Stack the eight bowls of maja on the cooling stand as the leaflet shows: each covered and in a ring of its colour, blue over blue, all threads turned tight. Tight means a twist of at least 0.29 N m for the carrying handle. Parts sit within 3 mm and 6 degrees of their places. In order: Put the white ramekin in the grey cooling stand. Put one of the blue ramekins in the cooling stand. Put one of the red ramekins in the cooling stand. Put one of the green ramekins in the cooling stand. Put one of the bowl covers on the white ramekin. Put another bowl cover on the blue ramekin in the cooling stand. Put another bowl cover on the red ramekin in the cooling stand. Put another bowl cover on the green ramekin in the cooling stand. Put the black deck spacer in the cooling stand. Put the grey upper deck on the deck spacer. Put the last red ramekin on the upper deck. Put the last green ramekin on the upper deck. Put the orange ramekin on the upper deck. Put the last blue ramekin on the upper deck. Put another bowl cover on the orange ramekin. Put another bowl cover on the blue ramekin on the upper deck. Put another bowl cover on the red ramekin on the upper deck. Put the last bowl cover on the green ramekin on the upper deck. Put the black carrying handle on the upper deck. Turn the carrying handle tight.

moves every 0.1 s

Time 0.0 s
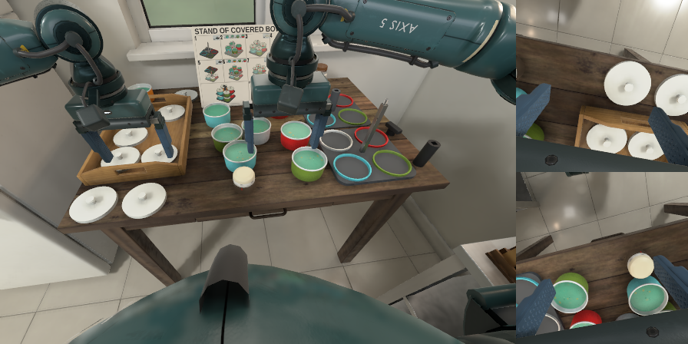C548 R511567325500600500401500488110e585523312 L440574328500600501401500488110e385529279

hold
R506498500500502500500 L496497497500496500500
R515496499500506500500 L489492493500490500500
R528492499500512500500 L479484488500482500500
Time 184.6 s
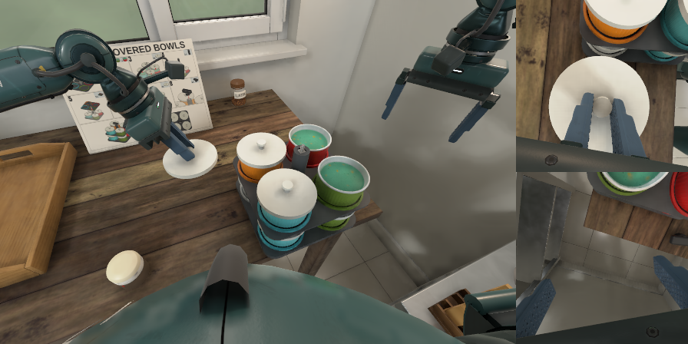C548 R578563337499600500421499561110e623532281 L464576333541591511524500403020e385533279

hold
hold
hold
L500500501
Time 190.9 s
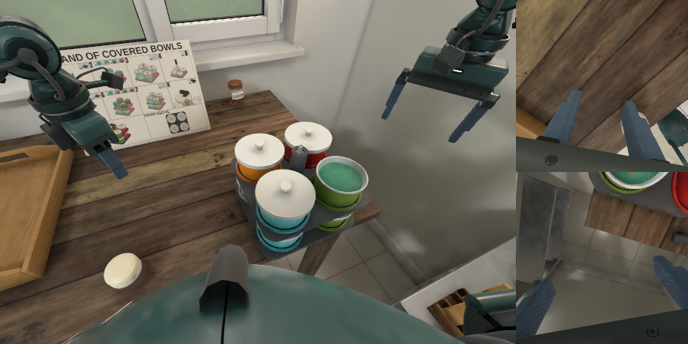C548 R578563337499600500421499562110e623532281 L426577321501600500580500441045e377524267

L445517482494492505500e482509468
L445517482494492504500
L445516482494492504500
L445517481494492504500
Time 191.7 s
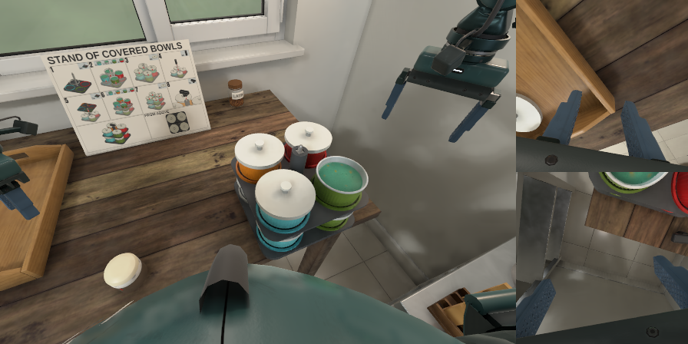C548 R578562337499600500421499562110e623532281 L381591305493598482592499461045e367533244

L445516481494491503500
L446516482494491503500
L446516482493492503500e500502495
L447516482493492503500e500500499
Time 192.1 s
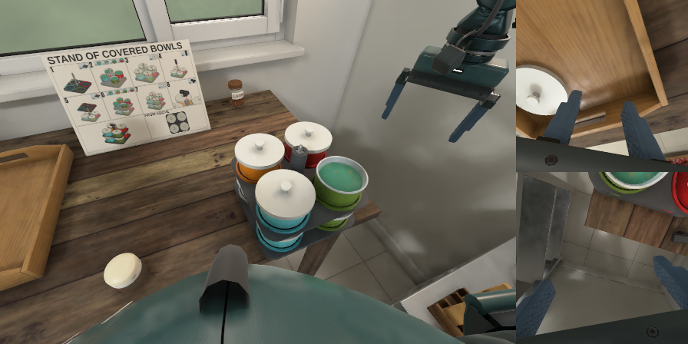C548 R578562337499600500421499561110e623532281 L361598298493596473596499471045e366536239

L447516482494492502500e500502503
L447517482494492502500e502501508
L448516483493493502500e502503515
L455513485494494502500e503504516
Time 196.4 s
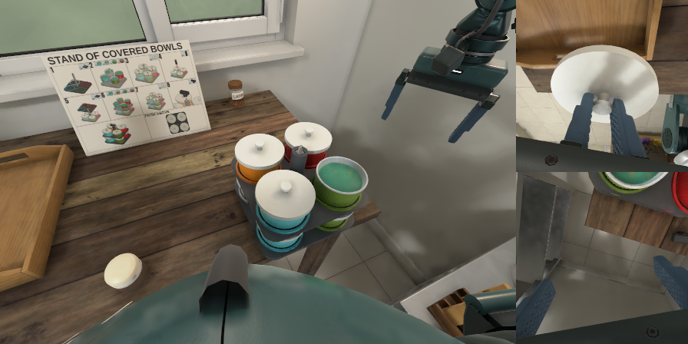C548 R578563337499600500421499562110e623532281 L368580285504591459600500510020e366532233

L561495501500490499500
L561496501499490499500
L561496501500489499500
L562496501500489499500e503487513
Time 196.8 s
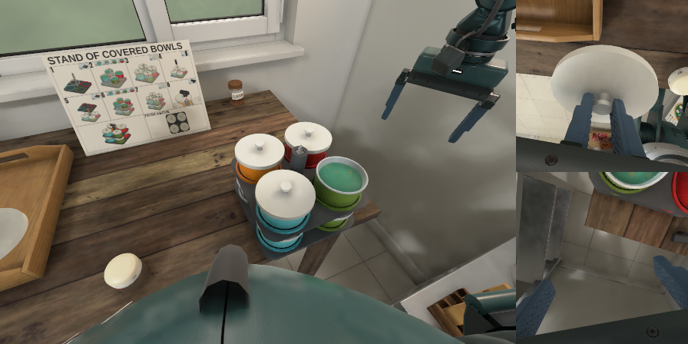C548 R578563337499600500421499562110e623532281 L393578285510591460597500524020e366530235

L562495501500490499500
L561495501499490499500
L561496501499489499500
L562496502500489499500
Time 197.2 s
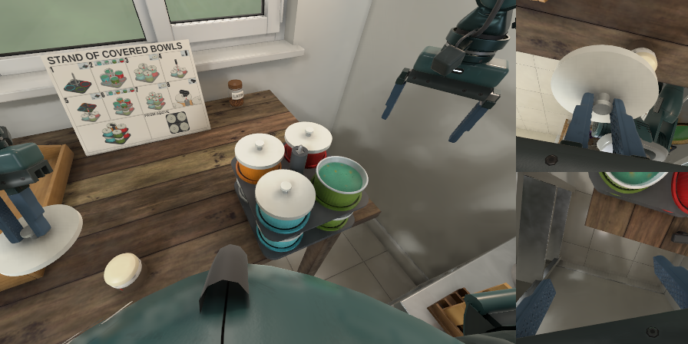C548 R578563337499600500421499562110e623532281 L418575286515591462593500537020e368523243

L562495502500489499500e512478528
L562495501500489498500e516476530
L561495501500489499500e519476532
L562496501500490499500e522478534
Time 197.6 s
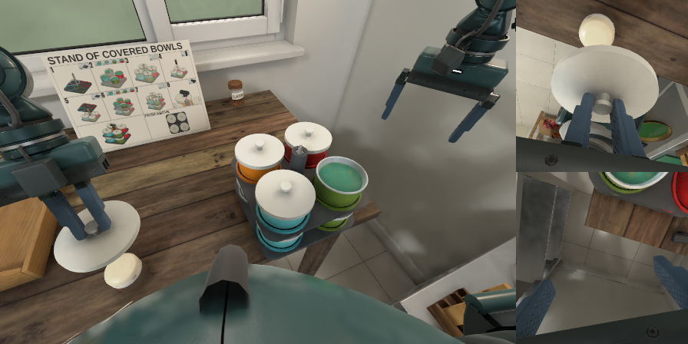C547 R578563337499600500421499561110e623532281 L442573287520591465587500550020e375513256

L562496501500490499500e526478535
L562495502499489498500e530479535
L562495502499489499500
L561496503500489499500
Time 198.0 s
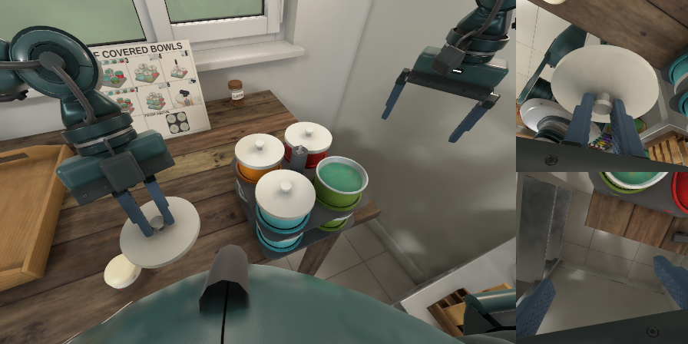C548 R578563337499600500421499562110e623532281 L467571288525591468579500561020e387504270

L561496505500489499500
L561495509500489499500
L561495513500489499500
L559495517500489499500
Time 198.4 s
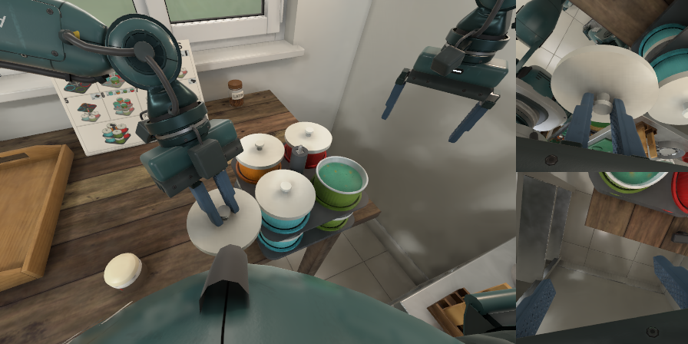C548 R578563337499600500421499562110e623532281 L492569292530591472569499572020e405498283

L558495520500489498500e549491521
L557496524500489499500e550494518
L556496527500489499500e550498516
L554496530500489499500
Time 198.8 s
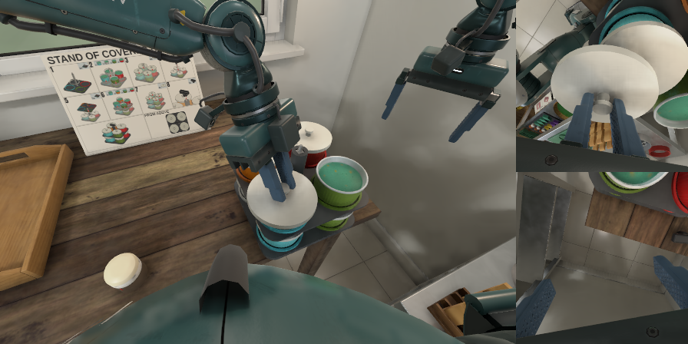C548 R578563337499600500421499562110e623532281 L514567302534591476558499582020e425495291

L552495532500489499500
L551496534500489499500
L551497535500490499500
L549501534500490499500
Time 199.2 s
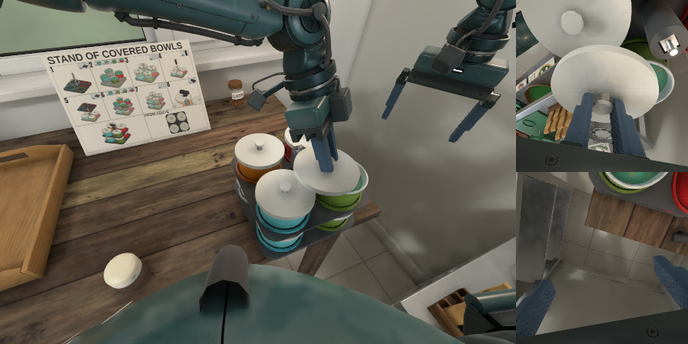C548 R578562337499600500421499562110e623532281 L532565314537591481547500588020e445498295

L545507530500490499500
L531515521500493499500
L515519511
L504515504
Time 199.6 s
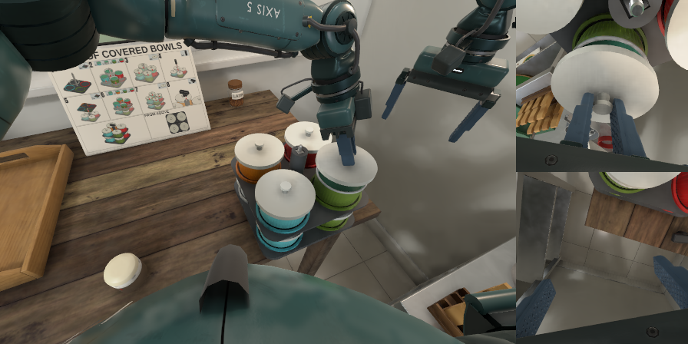C548 R578563337499600500421499561110e623532281 L545570323539590483539500592020e459505297

hold
hold
L501500500
L501501500
L501505500
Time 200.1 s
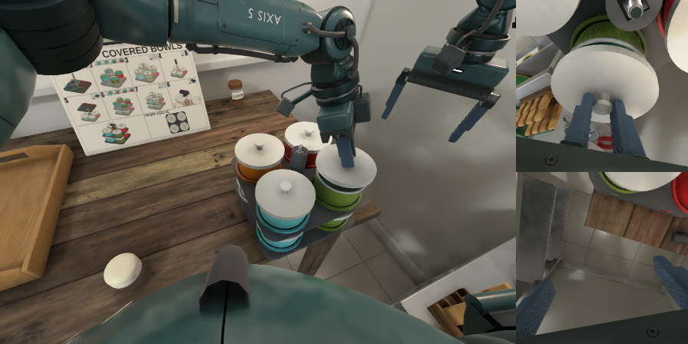C548 R578562337499600500421499561110e623532281 L545571323540590484539500592020e459506298

L501510499501499500500
L501512499
L500511500
L500509500
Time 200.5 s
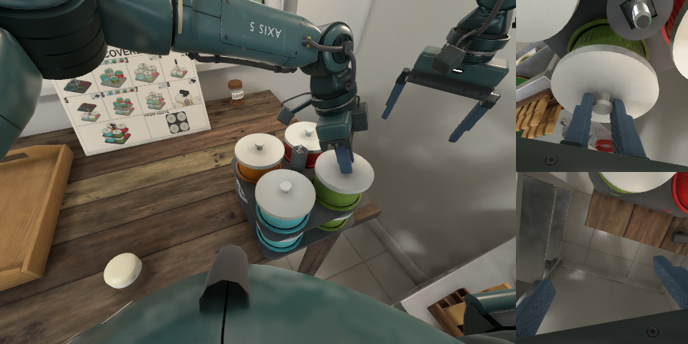C548 R578562337499600500421499562110e623532281 L545576323540590485538499593020e459507298

L500508500
L500506500
hold
hold
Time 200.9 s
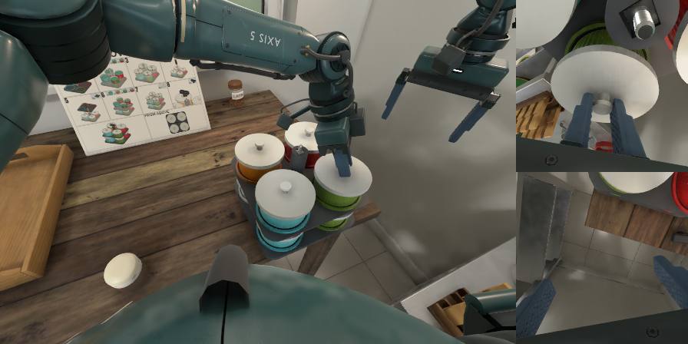C547 R578562337499600500421499562110e623532281 L545578323540590485538499593020e459509299

L500501500500501500516
hold
L500501500500500500500
hold
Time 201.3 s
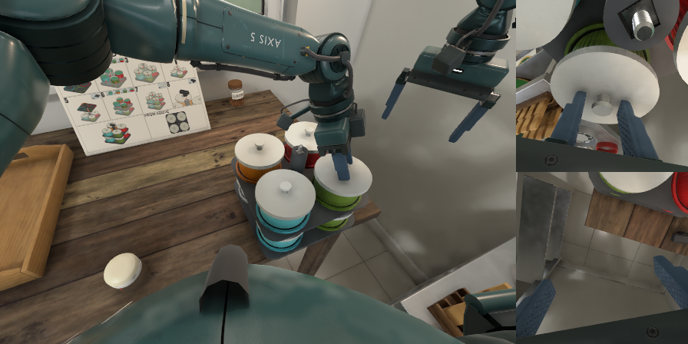C548 R578563337499600500421499562110e623532281 L545578323540590484538499592036e459509299

L500494500
L499483501
L492473500
L477468497501500502500
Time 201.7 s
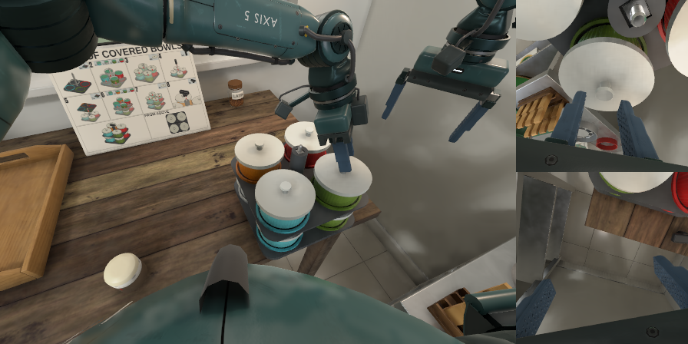C548 R578563337499600500421499562110e623532281 L544572323540590485538499592036e458506298

L460473495501500503500
L448485494501500504500
L442495493501500504500
L440499493501500504500
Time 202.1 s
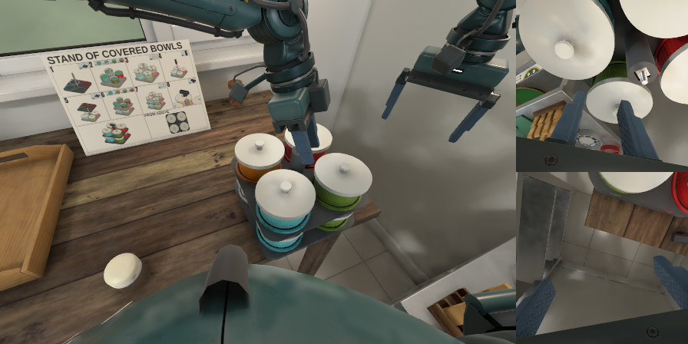C548 R578563337499600500421499561110e623532281 L525565321536593487538499593036e441496294

L440500493502500505500
L440500493502500505500
L440499492501501505500
L440499493501501505500
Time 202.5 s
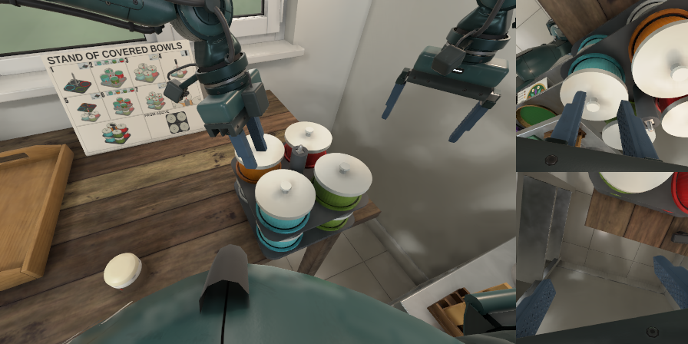C548 R578563337499600500421499561110e623532281 L497564317529595490538498592036e422491287

L440500493501500505500
L440500493501500505500
L440500493501500505500e462498472
L440499493502500505500e463501470
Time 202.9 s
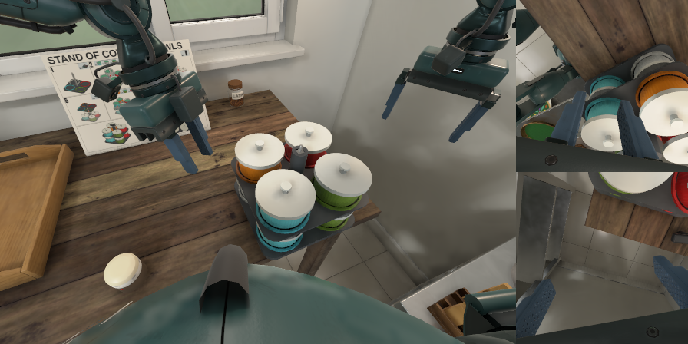C548 R578563337499600500421499561110e623532281 L473564314523597492538498592036e405490276

L440499493502500505500e459511472
L440499493501501505500e456522474
L440500493501500505500e458527473
L440500493501500505500e462529471
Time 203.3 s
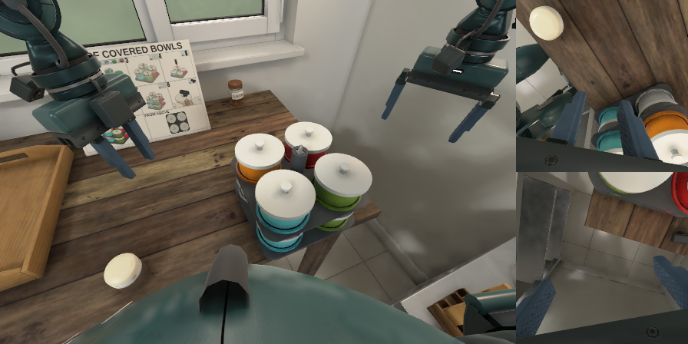C548 R578563337499600500421499561110e623532281 L448564311517598495538498592036e387497264

L439499493502500505500e466530469
L439499493502500506500e470531469
L440499493501500506500e474531470
L440499493501500505500
